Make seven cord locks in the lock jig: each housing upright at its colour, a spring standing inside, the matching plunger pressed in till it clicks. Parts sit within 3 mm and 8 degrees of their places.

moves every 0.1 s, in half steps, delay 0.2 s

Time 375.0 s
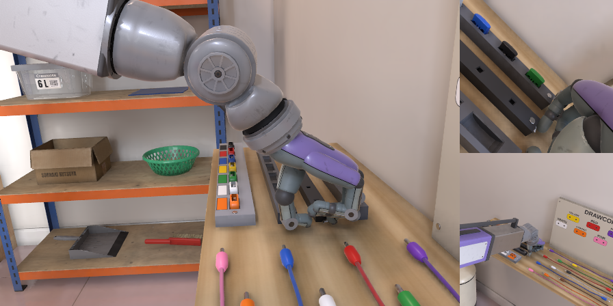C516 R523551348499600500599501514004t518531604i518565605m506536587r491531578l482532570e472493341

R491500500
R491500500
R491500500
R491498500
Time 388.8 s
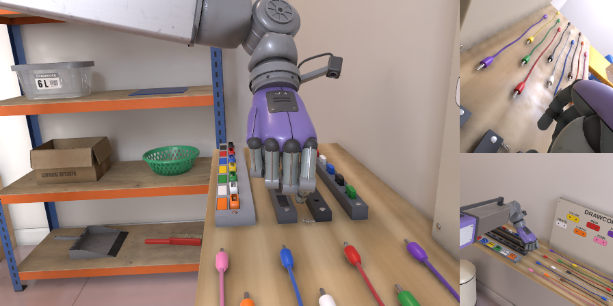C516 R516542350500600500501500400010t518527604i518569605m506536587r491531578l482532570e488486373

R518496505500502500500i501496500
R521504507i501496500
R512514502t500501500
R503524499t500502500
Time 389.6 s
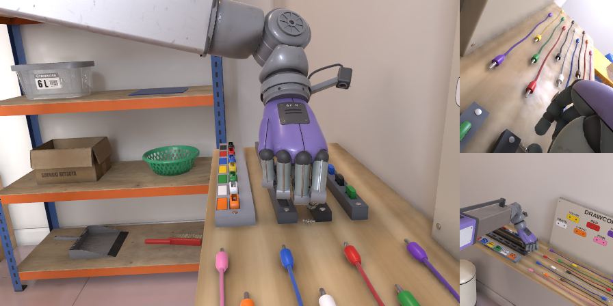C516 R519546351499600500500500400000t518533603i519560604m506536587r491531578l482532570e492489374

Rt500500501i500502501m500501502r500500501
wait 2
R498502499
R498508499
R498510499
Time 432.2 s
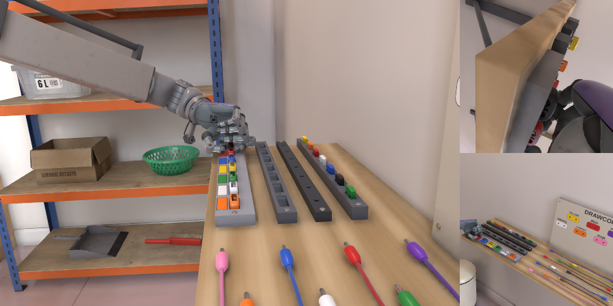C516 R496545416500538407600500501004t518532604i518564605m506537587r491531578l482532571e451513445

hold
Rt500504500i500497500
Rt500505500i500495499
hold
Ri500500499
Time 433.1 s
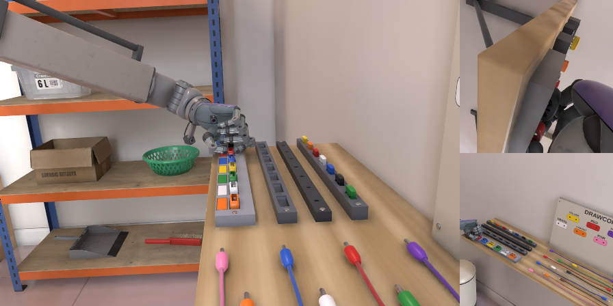C516 R496545416500538407600500500000t517537604i518562604m506536587r491531578l482532571e451513445

Rt500500499l502499496
Ri500496498m500498496r500499496l501499496
Rt500502499m500498496r500499496l501500497
Rm500498496r500499496l501500497
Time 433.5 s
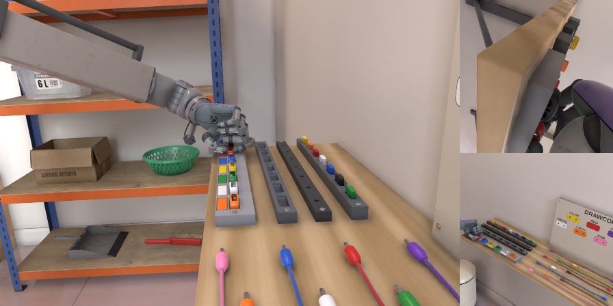C516 R496545416500538407600500500000t518536603i519560605m506535583r492530575l483531567e451513445

Rt500502499i501495498m500499496r500499496l501500497
Rt500503499m501499496r500499496l501500497
R498494499i501494497m501499496r500499496l501500496
R498488499i501495497m500499496r500499496
R498482499m500499496r500499496l501500497
R498480499i501496498r500500496
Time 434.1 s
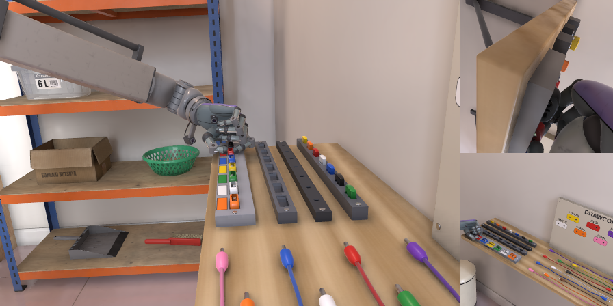C516 R496545416500538407600500500000t518537603i519560604m507532577r492529570l483531561e451513445

R498476499t500501499i500498499m500501498r500501498l501500500
R498468499m500501501r500501500l500500503
R499470497m500501503r499501501l500500504
R499482497m500501504r499501502l500500504
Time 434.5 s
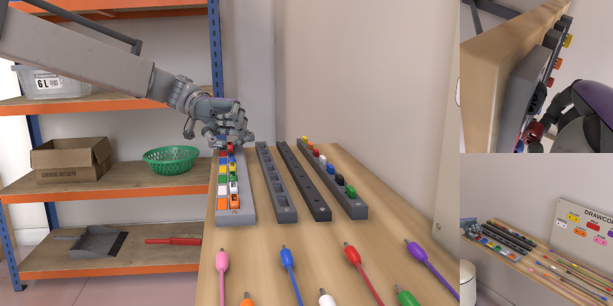C516 R496542416500538407600500500000t517536603i519559604m507532573r492528566l483531558e451510445

hold
hold
hold
R507496474514500498500
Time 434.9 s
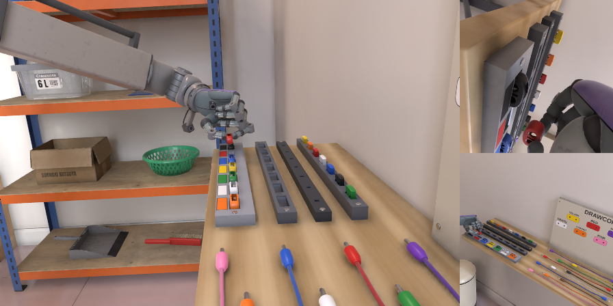C516 R496538416500538407600500500000t518537603i519560604m507533577r492530570l483531562e451506445

R514494451528500499500
R521492434537500499500
R522494437536500501500
R522492437536500501500
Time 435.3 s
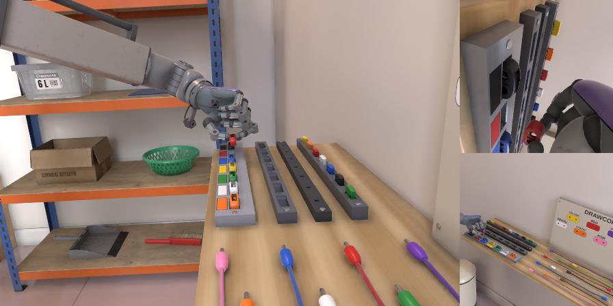C516 R498538411500548412600500500000t518537603i519560604m507533577r492530570l483531562e452503439

R522492437537500499500
R520492436537500499500
R520494436537500499500
R522494437537500499500
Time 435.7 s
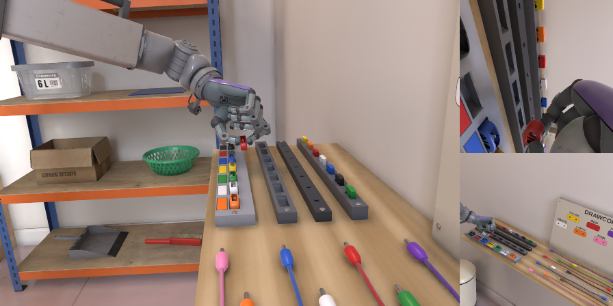C516 R503538399500568427600500500000t518537603i519560604m507533577r492530570l483531562e455494422

R522494437537500499500
R522492437537500499500
R521492434537500499500
R523496431537500499500
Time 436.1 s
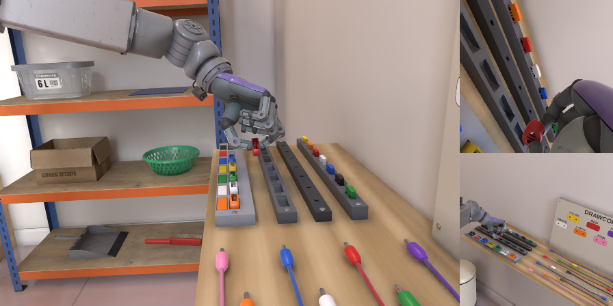C516 R508538387500584446600501500000t518537603i519560604m507533577r492530570l483531562e458487403

R524502427537500499500
R525506423537500499500
R525508423535500498500
R523508422534500500500
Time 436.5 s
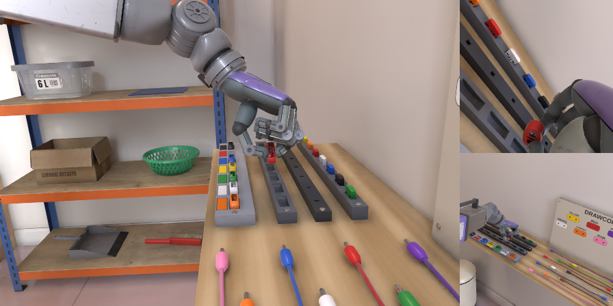C516 R513538375500595469600501500000t518537603i519560604m507533577r492530570l483531562e461483383

R525508423536500501500
R525506421537500499500
R525506423535500498500
R525506423535500498500
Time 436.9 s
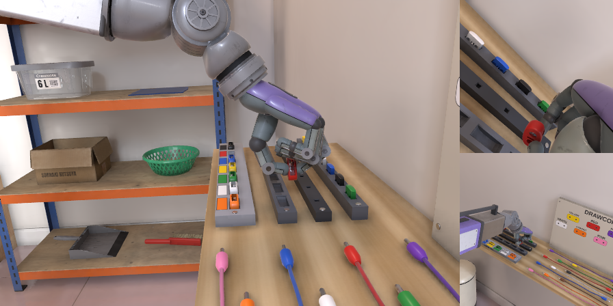C516 R518540361499600492600501500000t518537603i519560604m507533577r492530570l483531562e466483361

R522506428537500499500
R514504451537500499500
R504502479537500499500
R499500497536500501500
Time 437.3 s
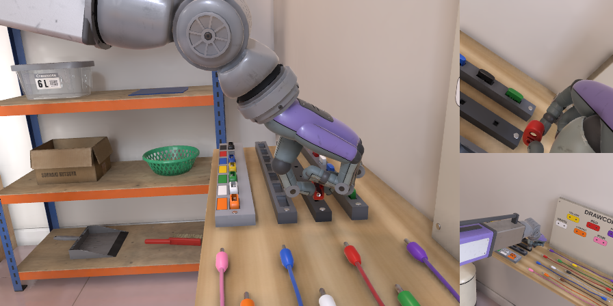C516 R523542347500599517600500501000t518537603i519560604m507533577r492530570l483531562e471486339

R498500499536500501500
R498500499537500499500
R496500498537500499500
R498500499536500501500
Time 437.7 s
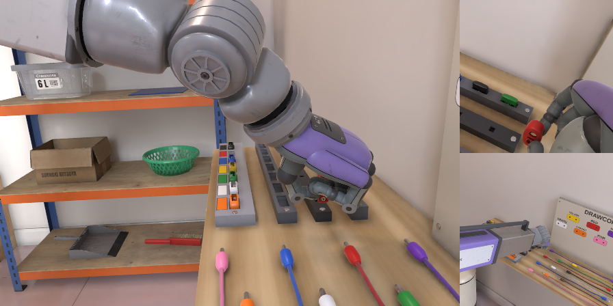C516 R523542347499592540600500501000t518537603i519560604m507533577r492530570l483531562e472489328

R498500499536500501500
R498502499537500499500
R498500499537500499500
R499498497538502500500
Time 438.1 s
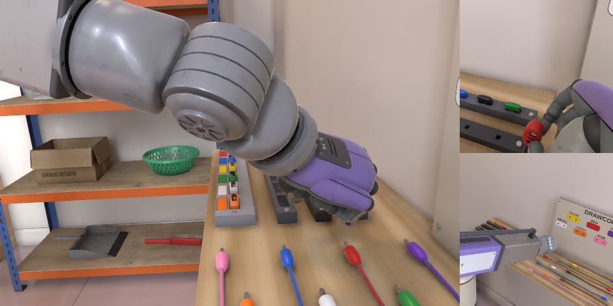C516 R523542348499579561600500501000t518537603i519560604m507533577r492530570l483531562e473495320

R498496499538500500500
R498494499538500500500
R498492499540500501500
R498494499540500501500
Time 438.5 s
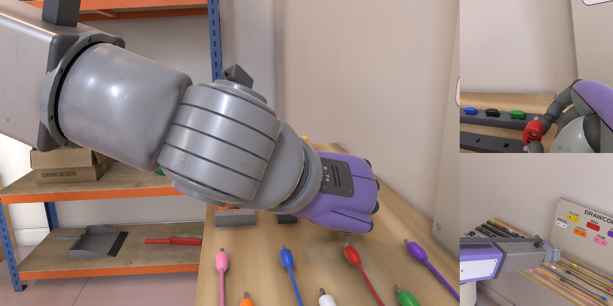C516 R523541348500561579600500501000t518537603i519560604m507533577r492530570l483531562e473503313

R498494499541500499500
R498492499539500498500
R498492499537500499500
R498494499525500500500
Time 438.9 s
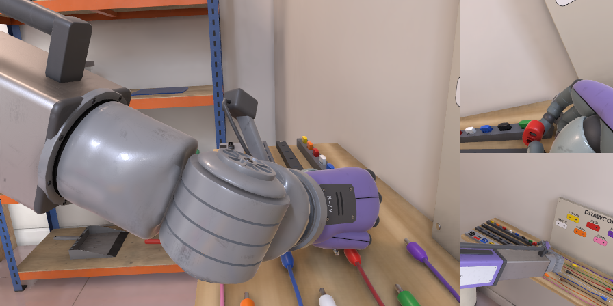C516 R523539349499538593600500501000t518537603i519560604m507533577r492530570l483531562e474512308

hold
hold
hold
Ri501497498
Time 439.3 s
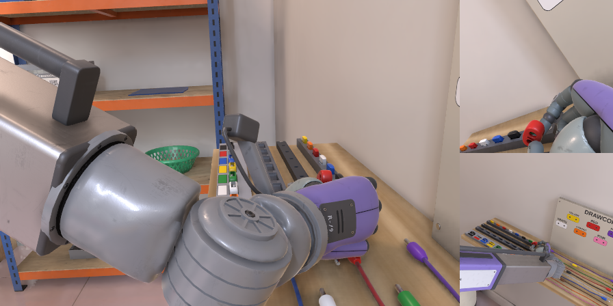C516 R523538349499524597600500501000t518537603i519560604m507533577r492530570l483531562e474519306

Rm500500499r500500498
Rt501502499i501496498l501500500
R498496499493500501500m500500498r500500497
R498492499477500501500
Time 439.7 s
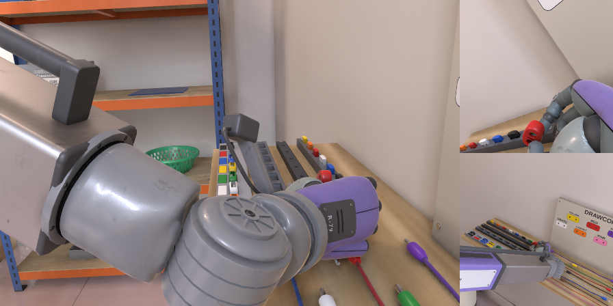C516 R523538349499524597600500501000t518537603i519560604m507533577r492530570l483531562e474519306

R497492501482500500500
R497500501507500499500i500497499m500500501r500500499
R498502499513500500500m500500502l501500502
R499498497493500501500r500500501
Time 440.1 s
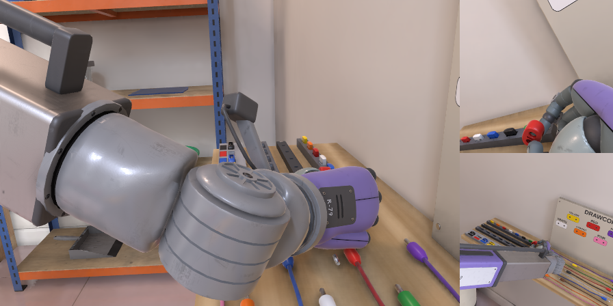C516 R523538349499533594600500501000t518537603i519559604m507533575r492529569l483531561e474514307

R498494499487500500500
R497500501507500499500
R497504501521500499500
R498502499516500499500
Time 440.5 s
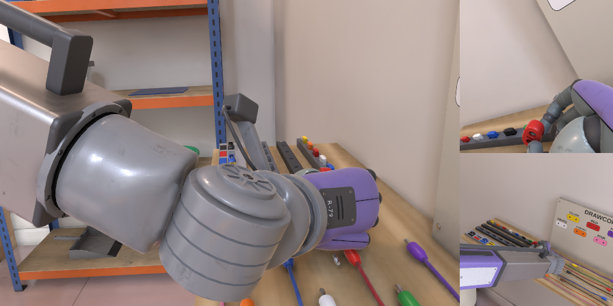C516 R523538349499533594600500501000t518537603i519560604m507533577r492529570l483530562e474514307

hold
hold
hold
R498498499487500500500t500502499i501496498r500500498
R498498499470500500500m500500499r500500497l500501500
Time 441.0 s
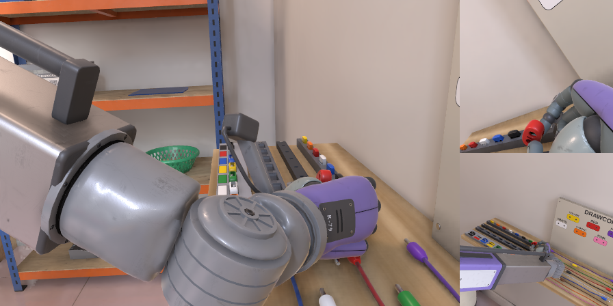C516 R523538349499524597600500501000t518537603i519560604m507533577r492529570l483530562e474518306

R498496499462500500500
R498496499459500501500r499500498
R498494499457500500500i500497498m500500501r499500500l501500501
R498494499457500500500l501500502
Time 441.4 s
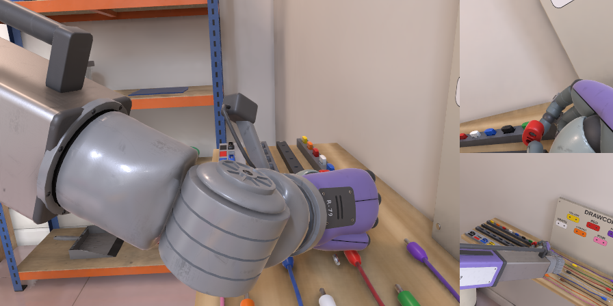C516 R523539349499536593600500501000t518537603i519559604m507533577r492530570l483531562e474512308

R498494499460500499500
R498496499460500499500
R498496499460500499500
R498496499457500500500
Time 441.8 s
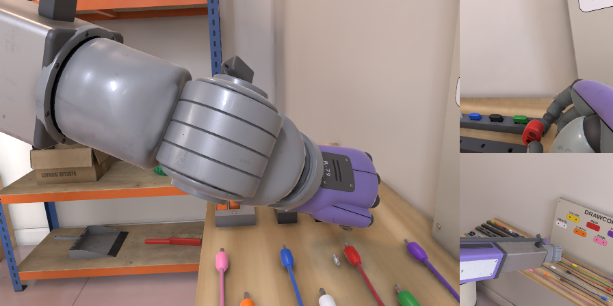C516 R523539348499561579600501501000t518537603i519559604m507533577r492530570l483531562e473501313

R500494500459500501500
R497494501459500501500
R498496499460500499500
R497496501460500499500
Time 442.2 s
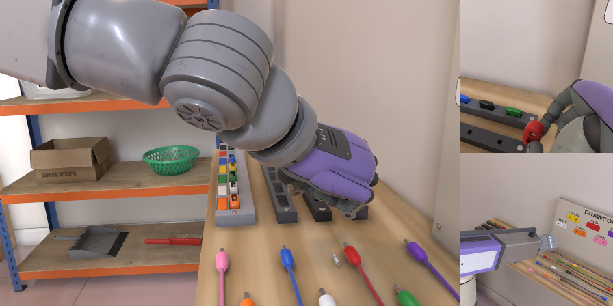C516 R523540347499582557600501501000t518537603i519559604m507533577r492530570l483531562e472493320

R498496499460500499500
R497494505459500501500
R489494530460500499500
R479494557460500499500
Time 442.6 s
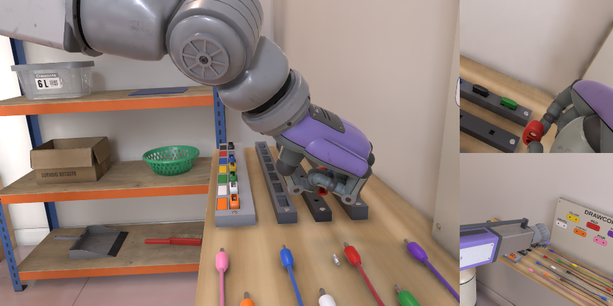C516 R523540346499595532600500500000t518537603i519559604m507533577r492530570l483531562e472487330

R471494573462500500500
R472494576462500500500
R473494574462498500500t500503499i501496498r500500498l501500500
R473494574462498500500m500500498r500500497l501500499
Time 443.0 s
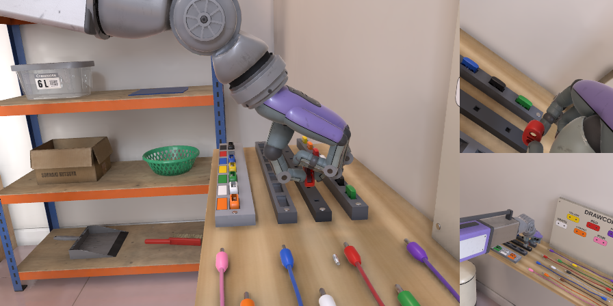C516 R520539355500600506600500500000t518537603i519559604m507533577r492530570l483531562e468483348

R473494574462500500500t500504498i501495497m500500497r500500496l501500498
R473494574462500500500m500499496r500499496l501500497
R473494574462500500500m500499496r500500496l501500497
R473494574463500501500i501495498m500500496r500500496
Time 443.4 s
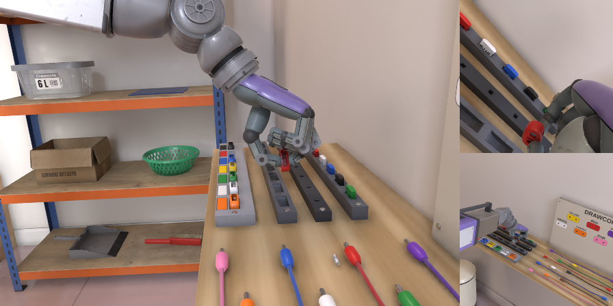C516 R515538369500598480600500501000t518537603i519559604m507533576r492530569l483531561e463482370

R473498569463500501500
R476502564463500501500
R478506560463500501500
R478504560464500499500
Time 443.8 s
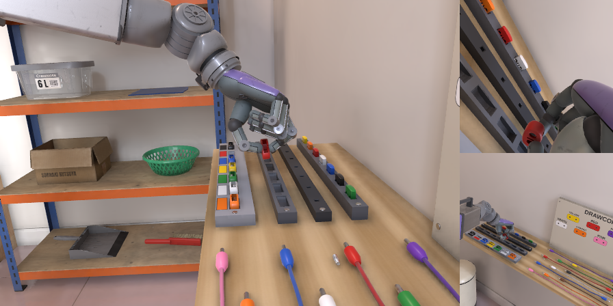C516 R510537382500590456600500500000t517537603i519559604m507533571r492529565l483531558e459484392

R478504560464500499500
R478504560463500501500
R478506560463500501500
R478504560463500501500
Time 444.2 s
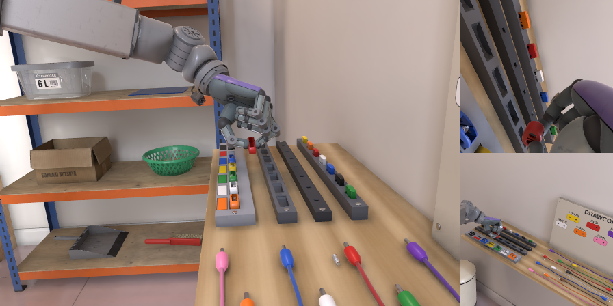C516 R505538394500576435600500500000t517537603i519559604m507533571r492529565l483531558e456490411

R477504562464500499500
R478506560465500502500
R478506560463500501500
R478506556466500500500
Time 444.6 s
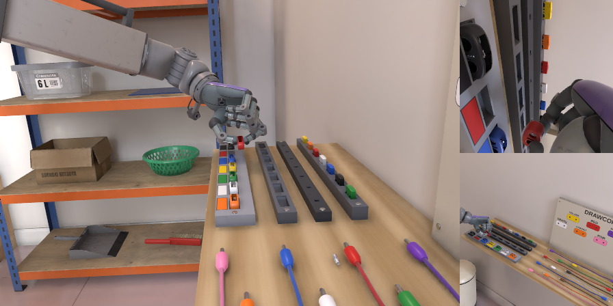C516 R501538406500557418600500500000t517537603i519559604m507533571r492529565l483531558e454498430

R485506537478500500500i501496498r500500498
Rt501503498
Ri500497498m500500502r499500499l501500501
Rt501502499i500498499m500500504r499500501l501500503
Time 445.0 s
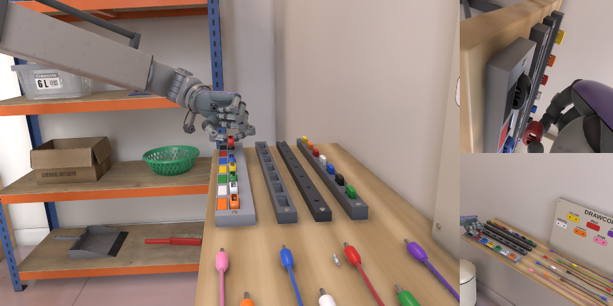C516 R497539416501538408600500501000t517537603i519559604m507533571r492529565l483531558e451507445

Rm500500505r499501503l501500504
Rm499500505l500500505
Rr500501502
R499506497
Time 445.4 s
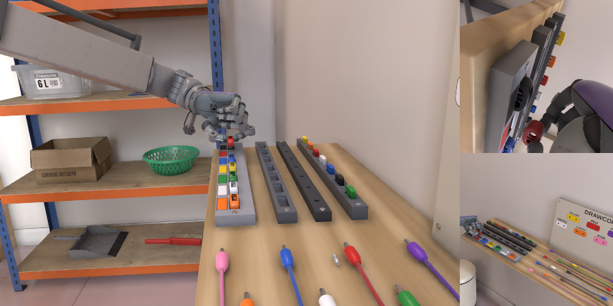C516 R497539416500538407600500501000t518537603i519560605m507533574r492529567l483531559e451508445

R499516497
R499518497
hold
R499502497
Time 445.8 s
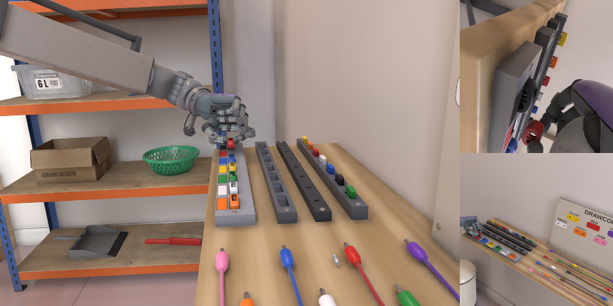C516 R497541416500538407600500501000t518537603i519560605m506533577r492530569l482531562e451509445

Rm500501501l501501502
hold
R498500499
R498502499
R500504500
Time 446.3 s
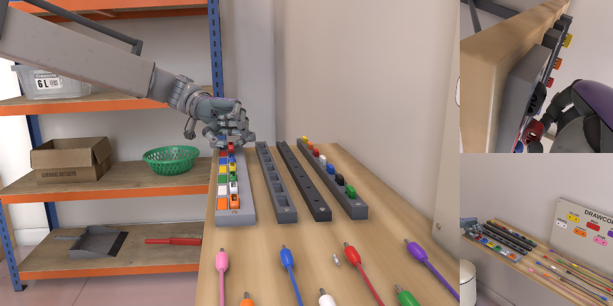C516 R497542416500538407600500501000t518537603i519560605m506533578r492530570l483531563e451510445

R500504500
R498504499
R498504499
R499506497
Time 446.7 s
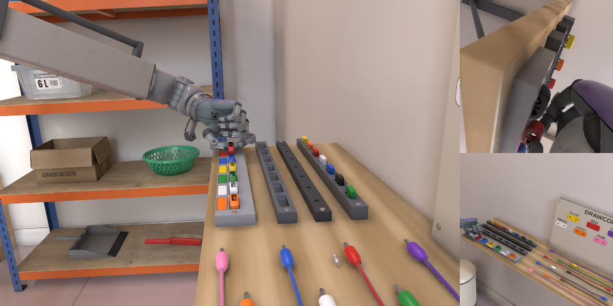C516 R497543416500538407600500501000t518537603i519560605m506534578r492530570l483531563e452511445

R501506498
R499504497
R498502499
hold
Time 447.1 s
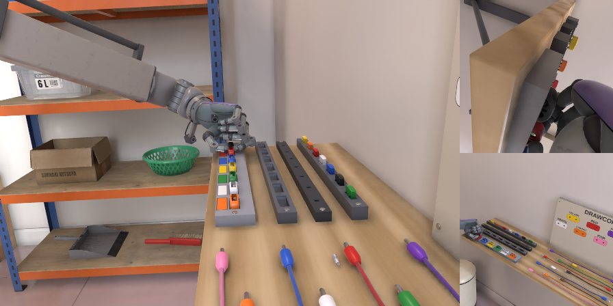C516 R497545416500538407600500501000t518537603i519560605m506534578r492530570l483531563e452512445

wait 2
Rt500501500i500498499r500499500l500500501
Rt499500500i500499500r500500499l501500500
Rt500499500i500501500r500500499l501500500
Rr500500499l501500500
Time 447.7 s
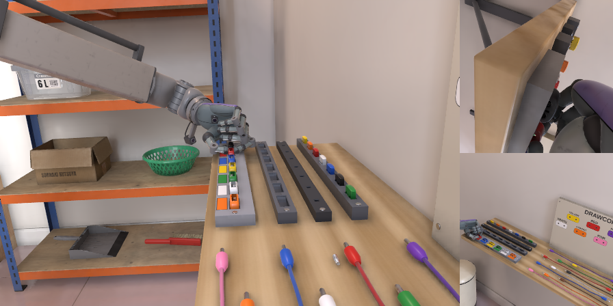C516 R497545416500538407600500501000t518536603i519560605m506534578r492530570l483531563e451513445

Rt501498500i500501500
Ri500502500
Rt500495501i499505501
hold
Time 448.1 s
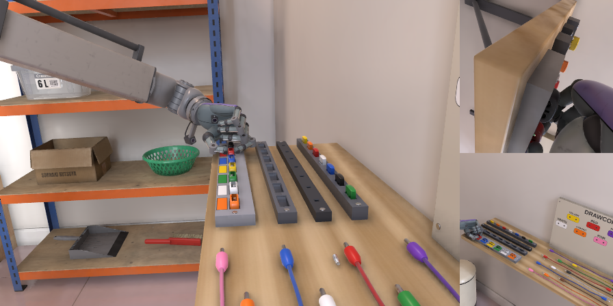C516 R497545416500538407600500501000t518535604i519561605m506534578r492530570l483531563e451513445

Rt500497500
Ri500501500
Rt500500499
hold
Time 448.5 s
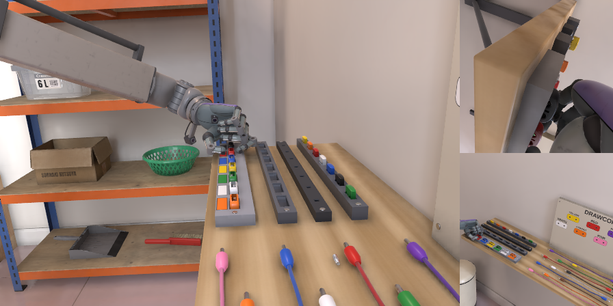C516 R497545416500538407600500501004t518531603i518566606m506534578r492530570l483531563e451513445

Rm500500501r500500501l500500501
Rm500501503r499501503l500500503
Rr499500505l500500504
R499496497i500499499m500502504r499500505l500500504
R499490497m500501503r500501504l500501504
R500482500t500500501m500501503r500501503
R500478500m500501503l500501502
R498476499m500501503l500501502
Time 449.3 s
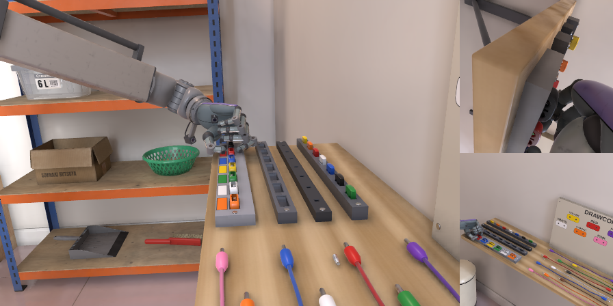C516 R497545416500538407600500501005t518531603i518565605m506535582r491530576l482531567e451512445

R499478497l500501502
R499478493503502499500m500500502
R505484473509510496500
R511490449518520491500m500500501
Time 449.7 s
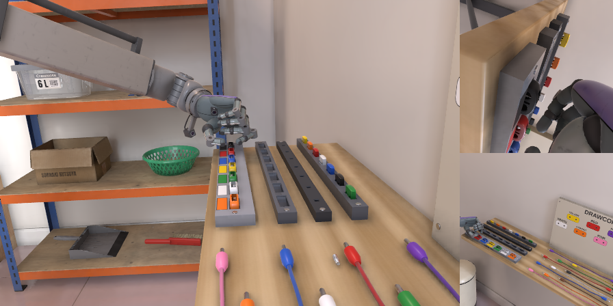C516 R497541416500538407600500501005t518531604i518565605m506536585r492531578l482532570e451509445

R516496434523528490500
R517496432526528489500
R517496432525528491500
R515494431525528491500
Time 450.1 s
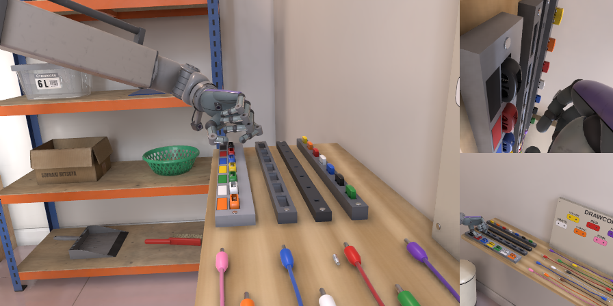C516 R498539410494545411600497492005t518531604i518565605m506536587r492531578l482532570e456504439

R517494432526528489500
R517494432524528488500
R515496431524528488500
R515496431524528488500
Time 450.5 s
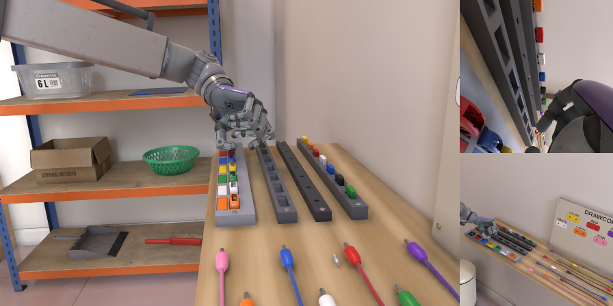C516 R502539396480563425595494469005t518531604i518565605m506536587r492531578l482532570e464498426

R516494434524526488500
R517494432525526491500
R515496431525528491500
R515496431526528489500
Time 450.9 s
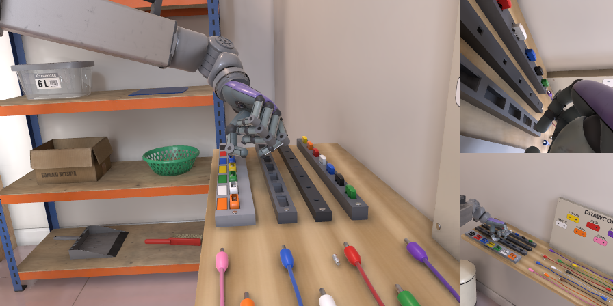C516 R505539383472576441587493451005t518531604i518565605m506536587r492531578l482532570e472493413

R515496433524528488500
R515496433524528488500
R515496433524528488500
R515494433526528489500
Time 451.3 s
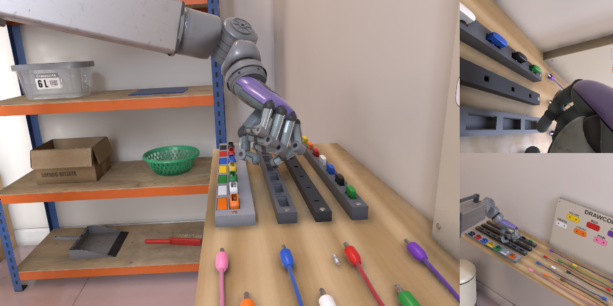C516 R508539372469586459577497436005t518531604i518565605m506536587r492531578l482532570e478488397

R515494431525528491500
R514496430523528490500
R515496433524528488500
R515496433524526488500
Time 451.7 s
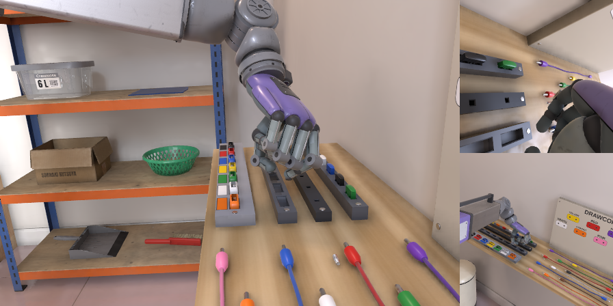C516 R512539359470594484561506421005t518531604i518565605m506536587r492531578l482532570e483483381

R515496433526528489500
R515496433524528488500
R513496432523528490500
R513496432523526490500
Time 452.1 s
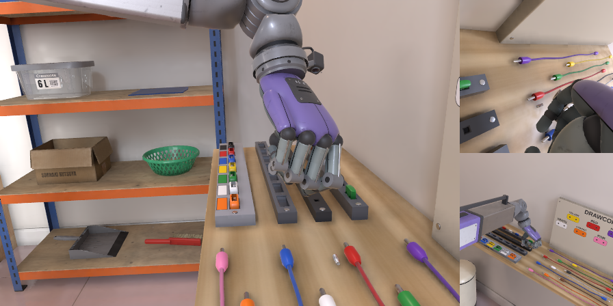C516 R516539346476597505546516413005t518531604i518565605m506536587r492531578l482532570e487480363

R515496433526528489500
R513498437524526488500
R509512457515518492500
R503524481
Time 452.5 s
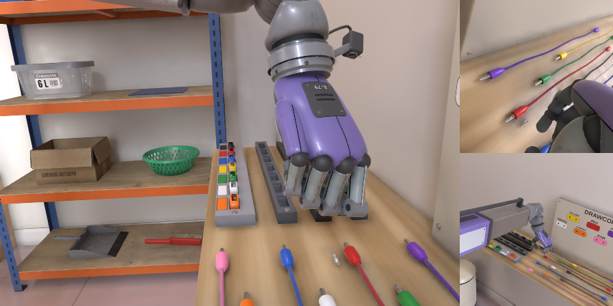C516 R519539334485596526531529409005t518531604i518565605m506536587r492531578l482532570e489478345

R499520497
hold
R496500500
hold
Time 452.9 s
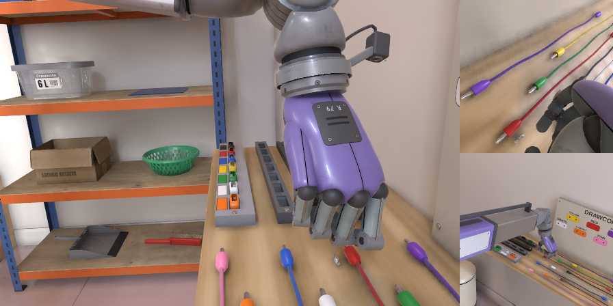C516 R521542329491594533524535409005t518531604i518565605m506536587r492531578l482532570e490480338

R498498499
R498504499
R499516497
R499526497
